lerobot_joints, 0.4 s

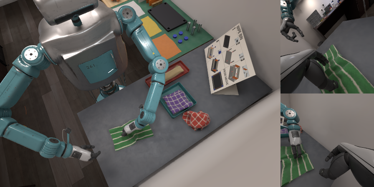R joints 73 66 -90 100 99 -26 5, 498 -237 922, -9 42 -90, 92 38 9, 17, tips 15 24 124, 15 69 125, 7 43 74. L joints 68 12 -88 59 102 -50 -63, 481 -17 802, 0 -1 -100, 11 99 -1, 66, tips 15 -7 124, 21 -88 125, 4 -89 125. Torso joints 334. Base. Camera 719 -42 1781, -40 19 -90, 52 86 -5
{"right_j1.pos": 73.3, "right_j2.pos": 65.7, "right_j3.pos": -89.6, "right_j4.pos": 99.9, "right_j5.pos": 99.3, "right_j6.pos": -26.1, "right_j7.pos": 5.3, "right_grip.pos": 18, "right_thumb_x.pos": 15.0, "right_thumb_y.pos": 24.3, "right_thumb_z.pos": 124.2, "right_index_x.pos": 15.4, "right_index_y.pos": 69.5, "right_index_z.pos": 125.3, "right_middle_x.pos": 6.6, "right_middle_y.pos": 43.1, "right_middle_z.pos": 74.0, "left_j1.pos": 67.5, "left_j2.pos": 11.6, "left_j3.pos": -88.5, "left_j4.pos": 59.4, "left_j5.pos": 102.2, "left_j6.pos": -50.0, "left_j7.pos": -63.0, "left_grip.pos": 69, "left_thumb_x.pos": 15.3, "left_thumb_y.pos": -7.3, "left_thumb_z.pos": 124.3, "left_index_x.pos": 21.0, "left_index_y.pos": -87.8, "left_index_z.pos": 125.4, "left_middle_x.pos": 4.3, "left_middle_y.pos": -88.9, "left_middle_z.pos": 125.1, "t1.pos": 334.5, "forward.pos": 0.0, "left.pos": 0.0, "turn_left.pos": 0.0}

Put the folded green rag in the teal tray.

{"right_j1.pos": 73.3, "right_j2.pos": 65.7, "right_j3.pos": -89.6, "right_j4.pos": 99.9, "right_j5.pos": 99.2, "right_j6.pos": -26.1, "right_j7.pos": 5.4, "right_grip.pos": 18, "right_thumb_x.pos": 15.7, "right_thumb_y.pos": 23.7, "right_thumb_z.pos": 124.2, "right_index_x.pos": 15.3, "right_index_y.pos": 69.6, "right_index_z.pos": 125.3, "right_middle_x.pos": 6.6, "right_middle_y.pos": 43.1, "right_middle_z.pos": 74.0, "left_j1.pos": 67.4, "left_j2.pos": 11.7, "left_j3.pos": -88.2, "left_j4.pos": 59.1, "left_j5.pos": 102.5, "left_j6.pos": -50.5, "left_j7.pos": -64.1, "left_grip.pos": 62, "left_thumb_x.pos": 15.3, "left_thumb_y.pos": -11.3, "left_thumb_z.pos": 124.3, "left_index_x.pos": 20.9, "left_index_y.pos": -83.6, "left_index_z.pos": 125.4, "left_middle_x.pos": 4.3, "left_middle_y.pos": -85.5, "left_middle_z.pos": 125.1, "t1.pos": 334.5, "forward.pos": -0.1, "left.pos": 0.0, "turn_left.pos": 0.0}
